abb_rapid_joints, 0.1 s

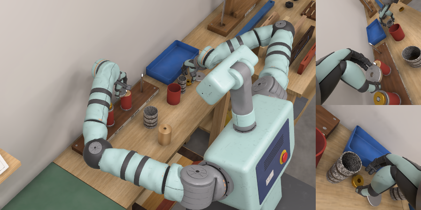R joints 66 99 -66 127 66 -71 107, 501 -374 41, 1 0 -100, 93 -38 1, 42, tips 13 12 104, 18 66 105, 4 67 105. L joints 98 38 -55 81 114 -82 15, 593 -28 181, 0 0 -100, -34 94 0, 40, tips 12 -10 104, 18 -63 105, 3 -63 105. Torso joints 132. Base. Camera -168 884 1350, 38 -58 -72, -82 -57 3
T_ROB_R: MoveAbsJ [66.2,98.8,-66.4,127.1,66.4,-71.3,107.2], vmax, fine, tool0;
T_ROB_R: g_MoveTo 41.7;
T_ROB_R: Set_thumb [12.6,12.2,104.4];
T_ROB_R: Set_index [17.7,66.4,105.3];
T_ROB_R: Set_middle [3.7,66.8,105.5];
T_ROB_L: MoveAbsJ [97.9,38.2,-54.7,80.8,113.6,-81.9,15.3], vmax, fine, tool0;
T_ROB_L: g_MoveTo 40.3;
T_ROB_L: Set_thumb [12.0,-10.1,104.1];
T_ROB_L: Set_index [18.3,-63.0,105.2];
T_ROB_L: Set_middle [3.4,-62.9,105.4];
Set_torso [131.9];
Set_base [0.0,0.0,0.0];

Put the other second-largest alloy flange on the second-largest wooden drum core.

T_ROB_R: g_MoveTo 42.0;
T_ROB_R: Set_thumb [12.8,12.5,104.4];
T_ROB_R: Set_index [17.7,66.6,105.3];
T_ROB_R: Set_middle [3.7,66.8,105.4];
T_ROB_L: MoveAbsJ [101.7,29.8,-54.4,68.7,114.7,-83.0,9.2], vmax, fine, tool0;
T_ROB_L: g_MoveTo 25.5;
T_ROB_L: Set_thumb [12.8,-20.5,103.2];
T_ROB_L: Set_index [17.9,-57.2,104.0];
T_ROB_L: Set_middle [3.5,-59.7,104.8];
